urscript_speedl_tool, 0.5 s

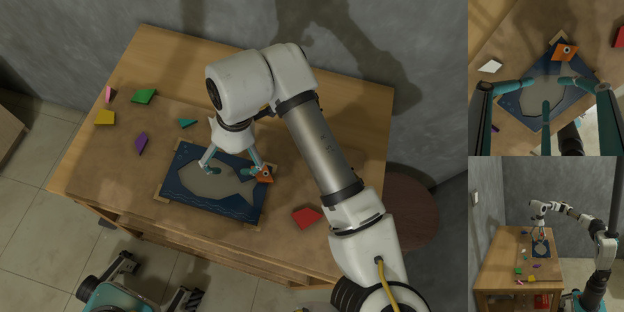R 11 648 265, -1 100 0, -2 0 -100, 50, tips 0 -32 200, 27 16 200, -27 16 200. Base. Camera 734, 2 92 40, 100 -3 0

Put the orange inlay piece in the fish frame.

speedl(in_tool([0.105, 0.010, 0.033, 0.00, 0.01, -0.28]), a=5)
rq_move(181)
set_thumb([0.000, 0.000, 0.000])
set_index([0.000, 0.000, 0.000])
set_middle([0.000, 0.000, 0.000])
set_base([0.000, 0.000, 0.000])
